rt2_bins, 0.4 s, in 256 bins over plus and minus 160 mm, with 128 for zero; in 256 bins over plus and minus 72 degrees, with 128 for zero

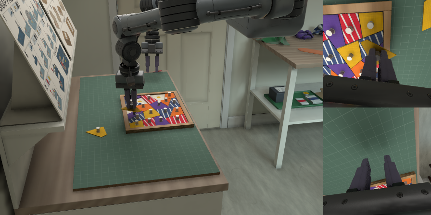R 355 -291 920, 6 28 -96, -98 21 0, 30. L 483 66 929, -1 -5 -100, 97 -24 0, 10. Base. Camera 574 1246 1499, -15 -88 -44, -99 17 -1

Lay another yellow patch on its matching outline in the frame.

0 103 48 117 129 128 144 175 103 43 119 132 128 123 255 128 128 128
